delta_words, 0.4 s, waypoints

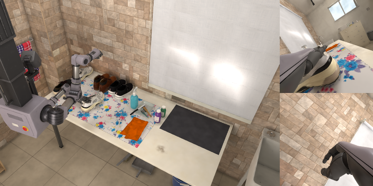R -325 1004 1689, 34 73 59, 40 -68 61, 5, tips 14 32 124, 22 61 125, 5 43 74, -11 40 66, -27 38 60. L -530 1546 1639, 41 86 -30, -84 48 26, 32, tips 56 -104 74, 31 -149 89, 5 -153 102, -20 -145 97, -45 -127 79. Base. Camera 2333, 1 64 77, 100 -2 0

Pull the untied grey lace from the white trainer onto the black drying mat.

R left 10 down 106 away 13 tipnear 10 ccw 4 tipleft 8 close 1t501501500i500499500m500500500r500500499l500500500 L left 4 down 14 near 6 tipleft 4 close 15t491498500i491502500m500500500r510516515l503499496 B500499500
